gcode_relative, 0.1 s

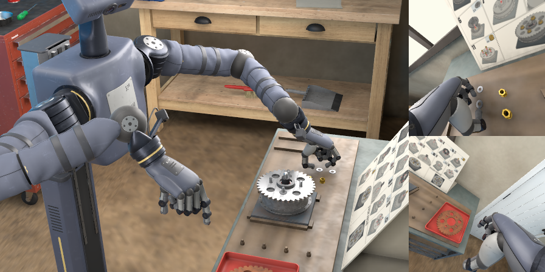R 460 -323 1102, 0 0 -100, 100 0 0, 56, tips 15 -1 125, 15 95 126, 6 44 74, -10 40 65, -22 39 59. L 582 300 879, 0 0 -100, -85 -52 0, 18, tips 17 -24 107, 18 -70 108, 6 -43 74, -10 -40 66, -22 -39 59. Base. Camera 939 -1207 1826, -38 79 -48, 91 42 -4

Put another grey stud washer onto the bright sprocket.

T1 G91 G1 X0.0 Y0.0 Z0.0 A0.0 B0.0 C0.0 S56.2
T2 G91 G1 X0.1 Y0.2 Z-2.9 A0.0 B0.0 C0.0 S17.8
